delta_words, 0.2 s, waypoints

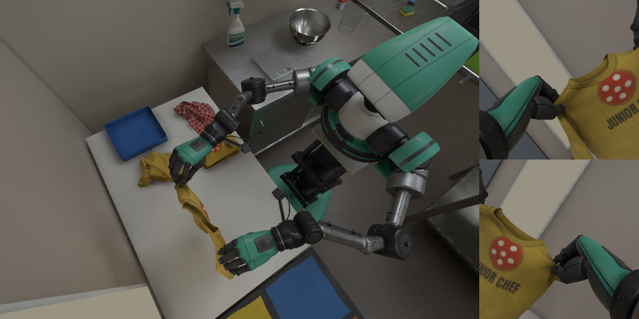R -135 642 233, -43 71 -55, -50 -70 -51, 0, tips 17 36 124, 23 51 126, 3 49 126, -13 47 122, -28 49 109. L -7 645 40, -64 73 -22, 68 68 27, 0, tips 14 -41 125, 21 -51 126, 3 -51 126, -13 -47 122, -27 -49 109. Base. Camera 1916, 5 90 43, 100 -5 0

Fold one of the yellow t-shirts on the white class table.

R left 22 near 13 tipaway 0t502533484i495478490m502490494r500501500l500500500 L left 21 up 2 near 13 tipnear 1 ccw 1 tipleft 1 open 1t505465482i497521490m501510495l500500500 B500500500
